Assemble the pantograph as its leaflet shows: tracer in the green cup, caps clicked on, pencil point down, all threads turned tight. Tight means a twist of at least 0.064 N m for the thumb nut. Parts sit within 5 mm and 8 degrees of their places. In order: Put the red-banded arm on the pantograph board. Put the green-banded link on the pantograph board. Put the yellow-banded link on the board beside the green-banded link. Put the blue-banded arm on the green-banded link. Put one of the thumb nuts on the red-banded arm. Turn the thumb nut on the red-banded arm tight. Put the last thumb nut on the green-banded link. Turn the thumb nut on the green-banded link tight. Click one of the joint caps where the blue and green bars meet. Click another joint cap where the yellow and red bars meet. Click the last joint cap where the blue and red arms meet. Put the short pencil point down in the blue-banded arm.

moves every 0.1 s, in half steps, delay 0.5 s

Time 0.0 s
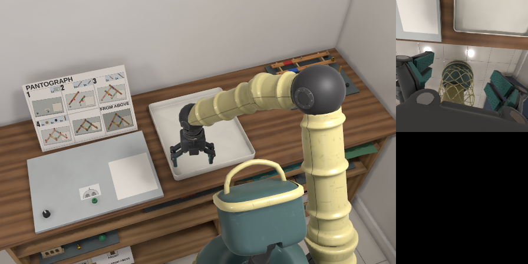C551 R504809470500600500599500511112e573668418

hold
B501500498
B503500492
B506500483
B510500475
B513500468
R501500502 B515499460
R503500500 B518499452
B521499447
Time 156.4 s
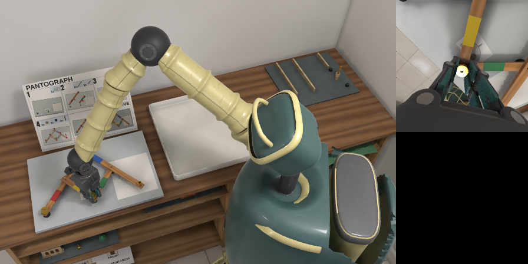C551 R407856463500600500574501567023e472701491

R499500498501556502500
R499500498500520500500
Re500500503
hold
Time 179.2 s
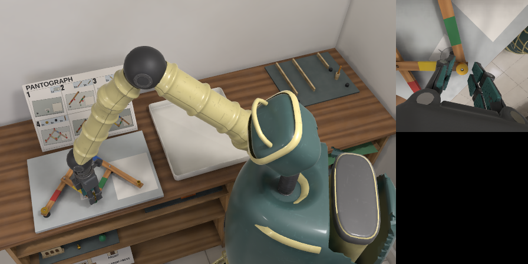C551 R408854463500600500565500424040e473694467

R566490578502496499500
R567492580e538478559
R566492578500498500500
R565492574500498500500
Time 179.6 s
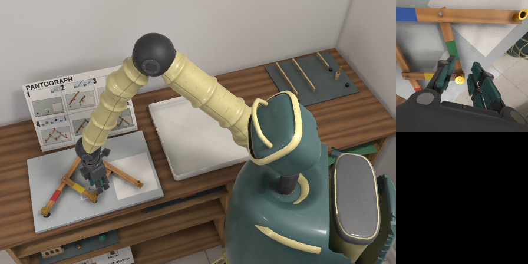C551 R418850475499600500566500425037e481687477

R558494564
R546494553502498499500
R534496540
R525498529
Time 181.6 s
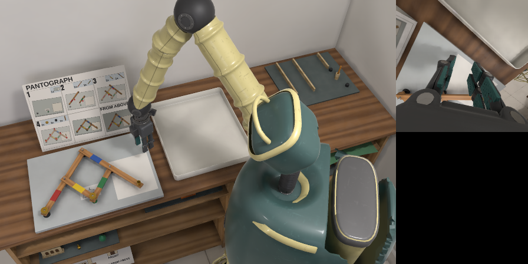C551 R459846521500600500562501421037e511679509

R502500499 B500500422
B500500424
B500500427
B500500431
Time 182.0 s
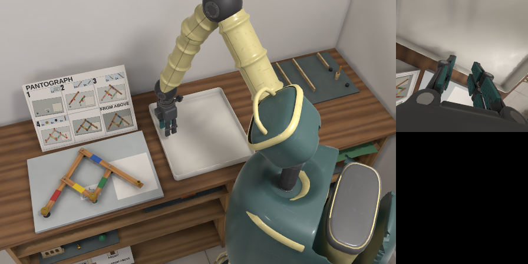C551 R485846543500600500545500411037e535679521

B500500437
B500500445
B500500454
B500500464
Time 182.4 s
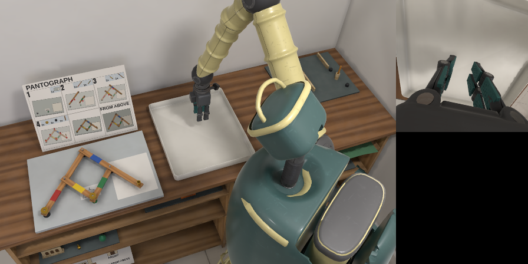C551 R521846561499600500523500403037e564679528

R497500500 B500500475
R496500498 B500500486
R494500499
hold
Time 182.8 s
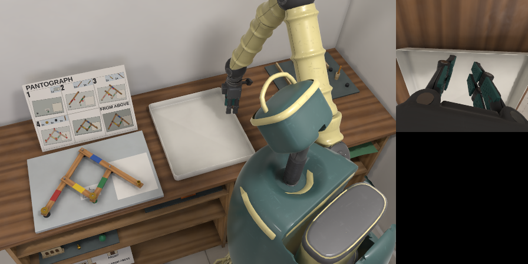C551 R549846569499600500506500400037e582679529

hold
hold
R514500505
R529502511500498500500
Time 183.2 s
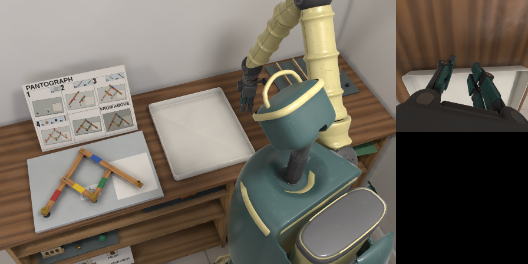C551 R562846571499600500498500400037e592679529

R552504521500496500500
R575504531500494500500
R591506536500494500500e577508521
R597506536500494500500e583512522
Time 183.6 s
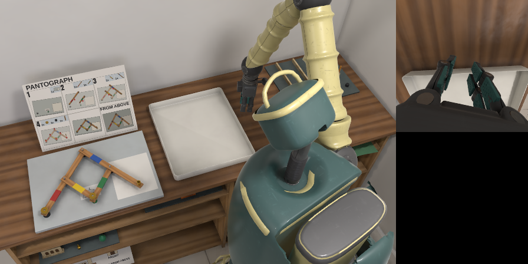C551 R562846571500600501498501400037e592679528

R598506538500494500500e580512519
R599506539500494497500e581514516
R601508538500494497500e580516511
R599506539502494499500e577518508
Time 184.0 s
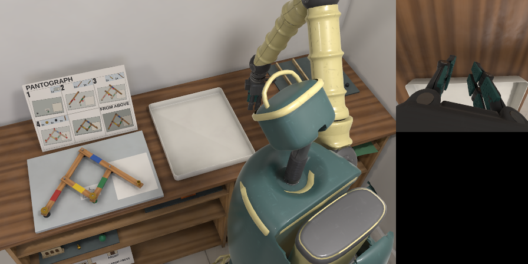C551 R573847575500600500501500400037e600680531

R598508538502494499500
R594514536500492497500
R580520531499494498500
R564526526499496498500e549530515
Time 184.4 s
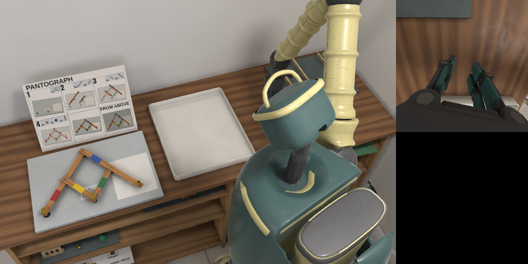C551 R597849585499600500506500400037e625684536

R544528517502498499500
R525528509502498499500
R511520504
R504510502
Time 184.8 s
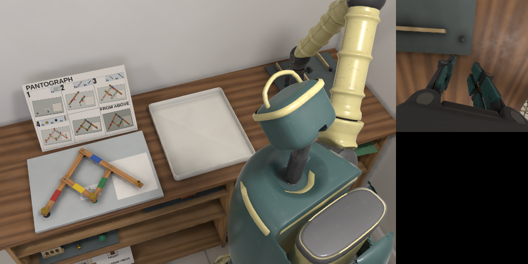C551 R619852593500600500512500401037e641689538

R500504500
hold
hold
hold
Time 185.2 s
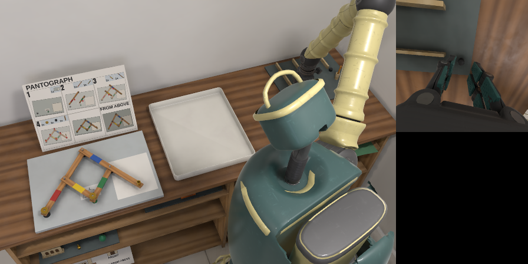C551 R627858596500600499513499401037e646695542

hold
hold
hold
hold
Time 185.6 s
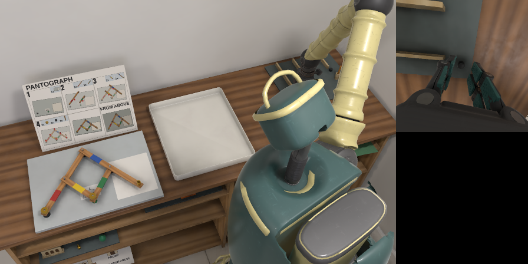C551 R628859597500600500513500401037e645695542

hold
R500508500
R500520503
R500526503
R498526501
R499518498
R499510498
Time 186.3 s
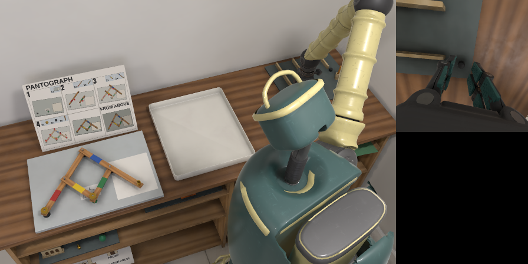C551 R628860597500600500513500401037e645696543

hold
hold
R502498499500500500471
hold
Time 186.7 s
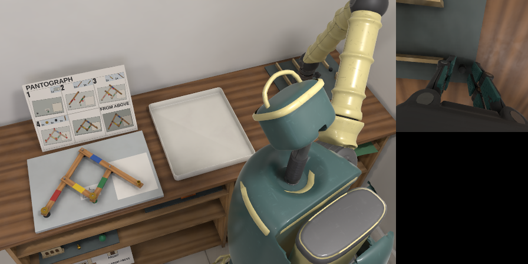C551 R627865597500600500513500401037e644699546

hold
hold
hold
hold
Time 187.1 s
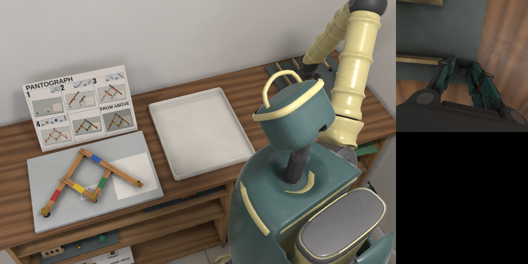C551 R628866597500600500513500401037e644700547

hold
R499500498502500499504
hold
R499500498500500500500
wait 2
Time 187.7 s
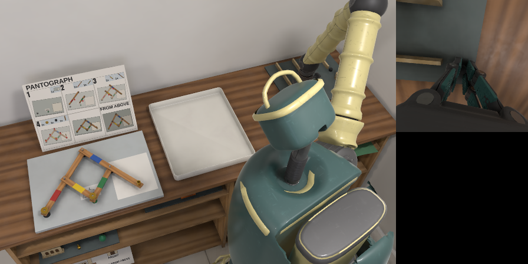C551 R628866597500600500513500401014e644700547

hold
R498486501
R497468500e511480481
R491446495e511464469
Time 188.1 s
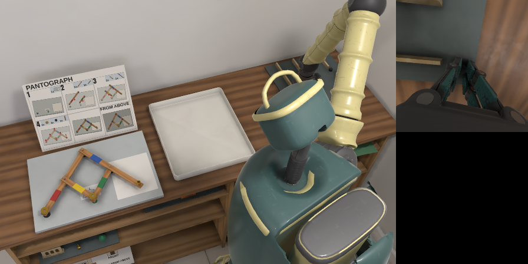C551 R628866597500600500513500401014e643699547

R477430487500498500500e501452459
R449436477500494500500e476452463
R423456466499490498500e455460474
R408478460499488498500
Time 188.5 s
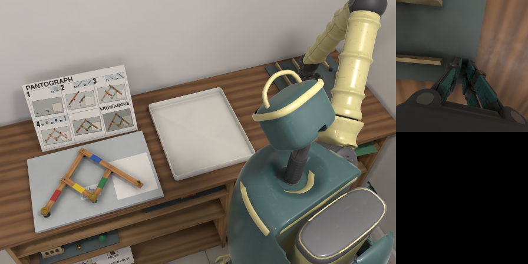C551 R628865597500600500513500401014e643699546

R404492458498488501500
R404498455498488501500
R404498455500488500500e432488494
R402500455501488502500e434490496
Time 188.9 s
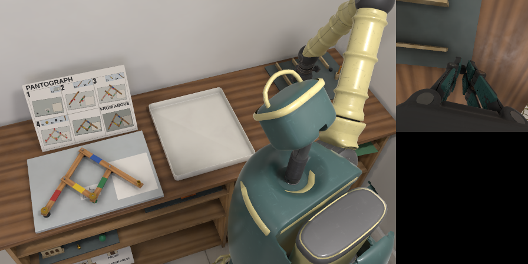C551 R622852594500600501516501401014e643689538

R400500456500488503500e432492494
R400500456498488501500e430494491
R402500455498488501500e431496490
R402498455500488503500e433496489
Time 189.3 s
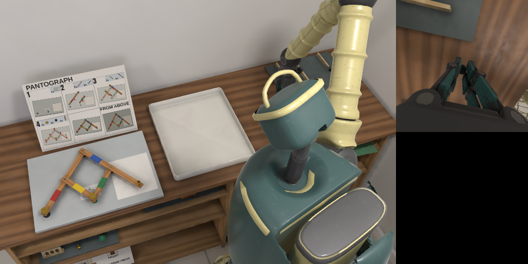C551 R599849584501600500526500403014e622683536

R403498457500488503500e432498487
R403500457498488501500e433500486
R401500458500488500500e435502485
R403500457500488500500
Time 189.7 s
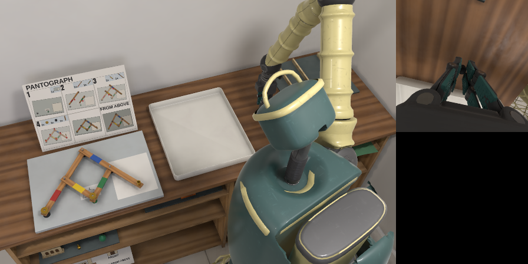C551 R580849576501600500533500406014e609682534

R402498455500488503500
R402498455500488503500
R403500457498488501500
R403500457498488501500e444510483
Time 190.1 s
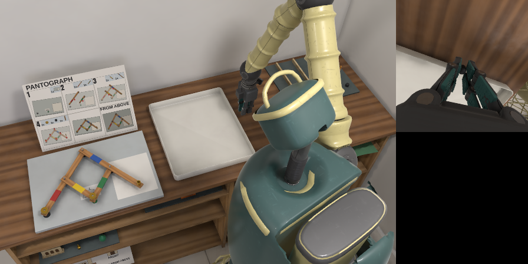C551 R555849565501600500543500410014e588681530

R403500457500488500500e447510481
R403498457501488502500e446512479
R401498458500488503500e446512479
R403500457498488501500e446516479
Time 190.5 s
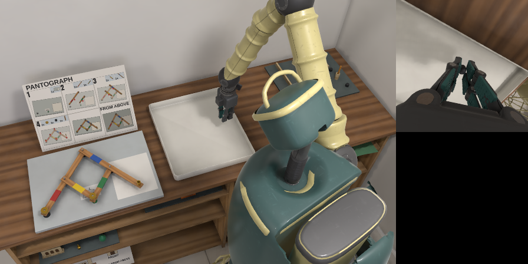C551 R534849555501600500551500414014e573682524

R403502457498488501500e447518478
R403500457501488502500e449518477
R403498457501488502500e450520478
R403500457498488501500e449522477
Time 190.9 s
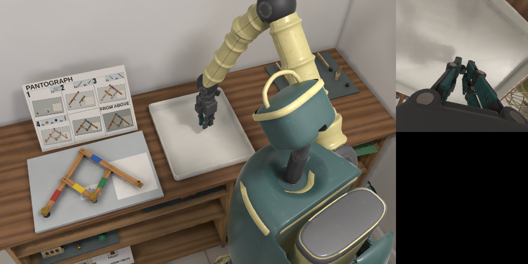C551 R515849546501600501558500419014e563684521

R403500457498488501500e449524477
R402500455500488503500e450524478
R403500457501488502500e451528480
R403500457500488500500
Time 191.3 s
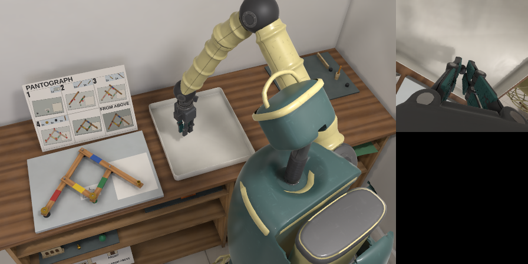C551 R491849535501600501566500425014e547689514

R403500457498488501500
R403500457500488503500
R404500455501488502500e458540492
R406500454500488500500e469552522
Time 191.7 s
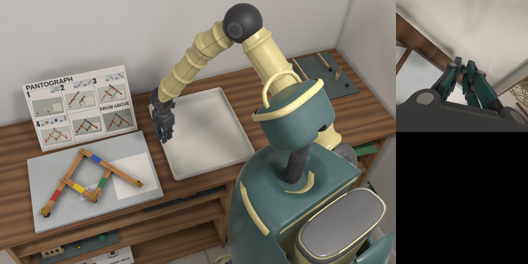C551 R469849526500600500573500431014e536695508

R411502460498488501500e474556528
R424504468500490503500e477554526
R439502471501492502500e479546519
R456502479501494502500e485536517
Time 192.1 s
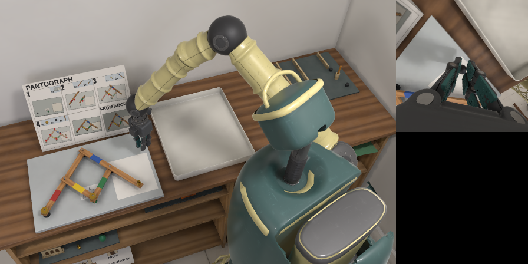C551 R447849516501600500579500438014e525703504

R472506487e492530519
R485508494498498501500
R492506496
R496504498
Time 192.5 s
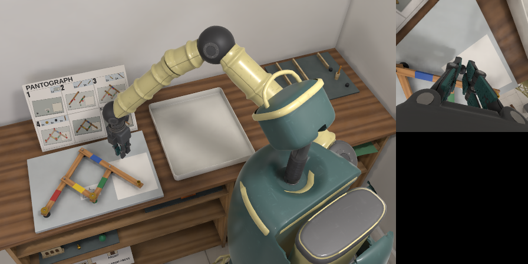C551 R429850508501600500584499445014e519715510

hold
hold
hold
hold
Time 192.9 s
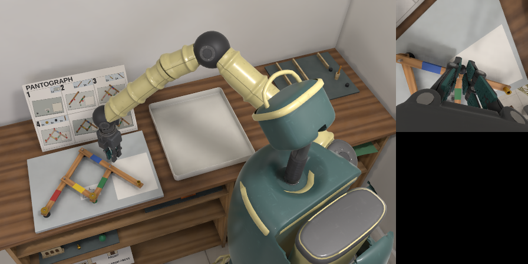C551 R423851505500600500585500447014e518720512

hold
hold
hold
hold
hold
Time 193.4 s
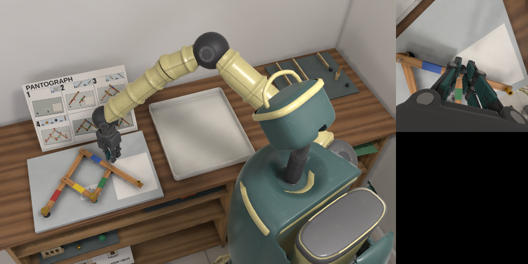C551 R423851505500600500585500447014e518720512

R495500486
R488500474e493510498
R483502468e492520506
R484504469e491516502
R491508479e491510495
R496508488e495508496
hold
R500502500
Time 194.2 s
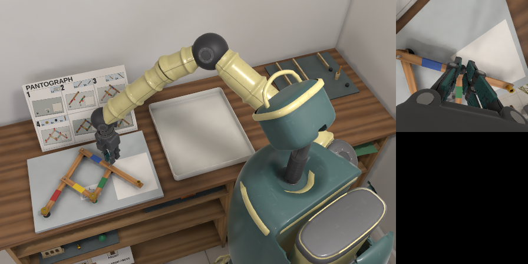C551 R421851502500600500585500447014e516722512

hold
R500500500
hold
hold
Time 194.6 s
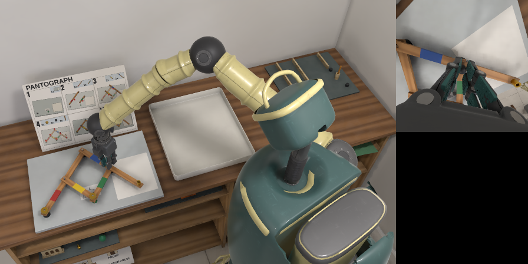C551 R419853498500600500585500447014e515724511

R501498502
hold
R501500502
hold
hold
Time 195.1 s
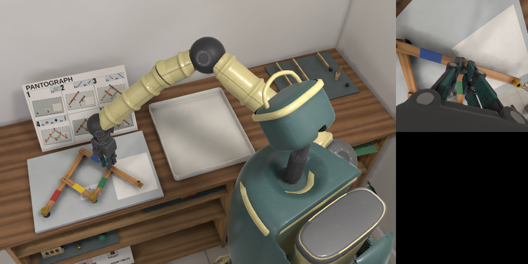C551 R419853498500600500585500447014e515724511

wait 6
R499504498
R499508498
R499510498
R500512500
R502516499e498512507
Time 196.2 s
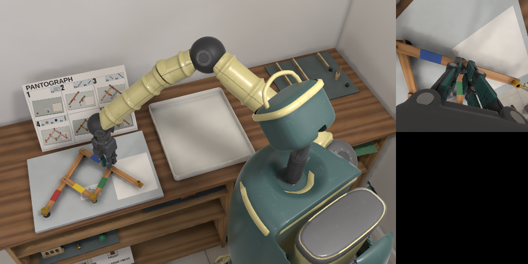C551 R419853498500600500585500447014e515724511

R502518499e499518516
R500514500e501518517
R500516500500500500500e501520517
Re500516510
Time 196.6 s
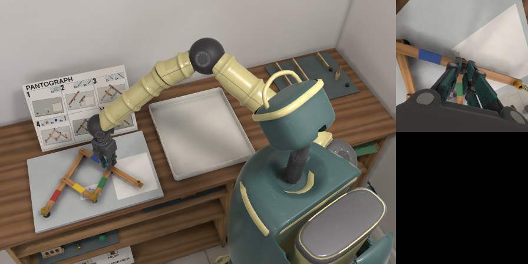C551 R419855498500600500585500447014e514725511

hold
hold
hold
R502508499
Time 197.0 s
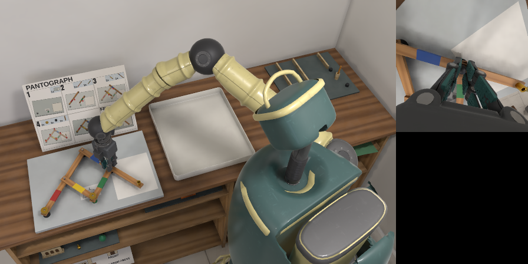C551 R419856498500600500585500447014e514727514

R502500499
R502496499
R500492500
R500492500
hold
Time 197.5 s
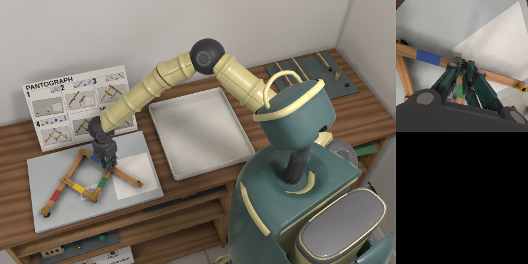C551 R419857498500600500585500447014e515728515

hold
hold
hold
R499502498
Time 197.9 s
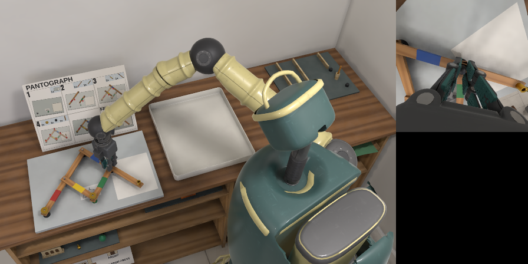C551 R419856498500600500585500447014e515727514

R500506500500500500524
R500504500
hold
hold
R500498500
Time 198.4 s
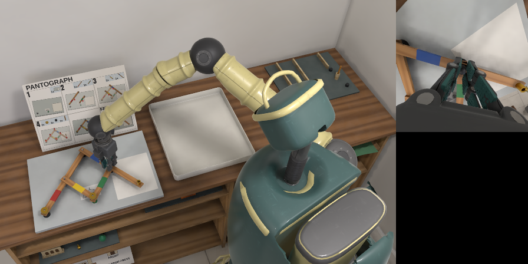C551 R419856498500600500585500447014e515727514

R500488500
R503478500
R514474512500496500500e521484517
R531476527500492500500e532482531
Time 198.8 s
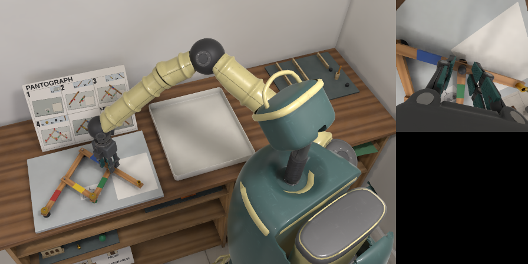C551 R419856498500600500585500447038e515727514

R552482548500486500500e547476544
R568486561500482500500e557474554
R576490568499480498500e564478559
R578492571499478498500e568480558
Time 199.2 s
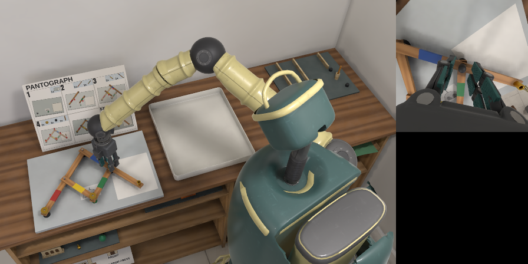C551 R420853498500600501585500448038e517725515

R579494573499478498500e573484558
R581494571500478500500e574486556
R581494571502478499500e576488555
R578492571500478497500e576492552
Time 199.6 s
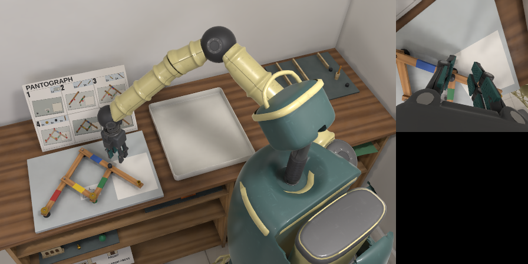C551 R430850508500600501590501456038e526721523

R575492571499480498500e578494548
R573494568500482500500e576496542
R564494556502482499500e565498535
R552496543500486497500
